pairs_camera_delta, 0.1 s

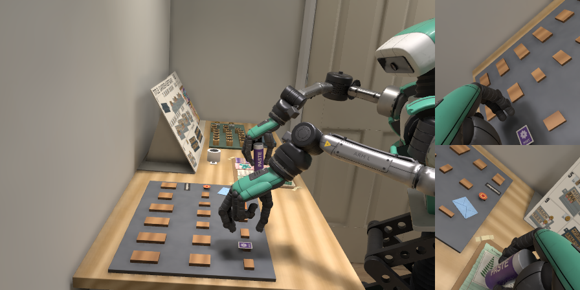R 128 50 1174, 1 96 27, -100 1 0, 25, tips 15 25 125, 24 65 126, 7 64 125, -10 41 60, -21 40 55. L 59 166 779, -6 96 27, 100 6 1, 41, tips 14 -19 124, 24 -75 126, 6 -75 125, -9 -40 66, -21 -39 59. Base. Camera 440, 6 -96 -28

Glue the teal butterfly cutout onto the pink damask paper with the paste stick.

R: position x=-1 y=+5 z=+2 rotation rx=-0.1 ry=+0.0 rz=+0.1 grip=-15 thumb thumb_x=+0 thumb_y=+5 thumb_z=-1 index index_x=-1 index_y=-4 index_z=-1 middle middle_x=+0 middle_y=-1 middle_z=+0 ring ring_x=+0 ring_y=+0 ring_z=+1 little little_x=+0 little_y=+0 little_z=+0 | L: position x=+0 y=+6 z=+1 rotation rx=-0.1 ry=-0.1 rz=+0.0 thumb thumb_x=+0 thumb_y=+0 thumb_z=+0 index index_x=+0 index_y=+0 index_z=+0 middle middle_x=+0 middle_y=+0 middle_z=+0 ring ring_x=+0 ring_y=+0 ring_z=-1 little little_x=+0 little_y=+0 little_z=+0
